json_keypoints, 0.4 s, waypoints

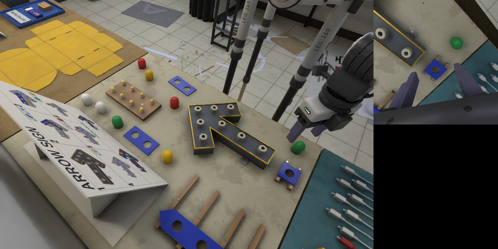R 559 261 139, 0 -1 -100, -82 57 0, 63. Base. Camera 977 205 548, -48 -36 -80, -64 77 4
{"arm": {"points": [559.0, 261.6, 259.2, 592.6, 237.5, 139.2, 524.5, 284.3, 139.2]}, "base": [0.0, 0.0, 0.000]}

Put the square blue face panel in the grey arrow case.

{"arm": {"points": [591.9, 286.9, 196.5, 632.7, 279.8, 76.5, 551.2, 293.1, 76.5]}}
